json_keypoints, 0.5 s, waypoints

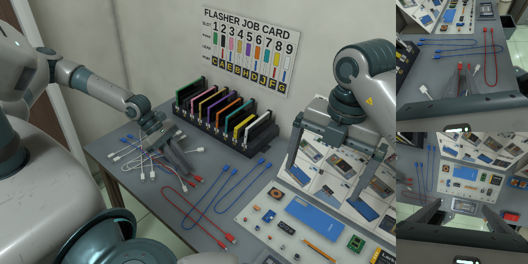R 490 -325 287, 0 0 -100, 0 -100 0, 128. L 500 77 37, 10 -69 -72, -99 -16 1, 21. Base. Camera 12 -391 756, 59 50 -64, 64 -77 -1
{"right": {"points": [490.2, -325.3, 407.3, 489.9, -251.1, 287.4, 489.9, -399.1, 287.2]}, "left": {"points": [488.6, 159.6, 123.2, 480.4, 73.9, 37.2, 520.6, 80.2, 36.6]}, "base": [0.0, 0.0, 0.000]}

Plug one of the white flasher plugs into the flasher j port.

{"right": {"points": [489.9, -325.4, 407.3, 489.8, -251.3, 287.3, 489.8, -399.3, 287.2]}, "left": {"points": [548.7, 176.8, 129.3, 589.3, 103.6, 40.6, 620.6, 134.2, 40.5]}, "base": [0.1, -0.2, 0.000]}
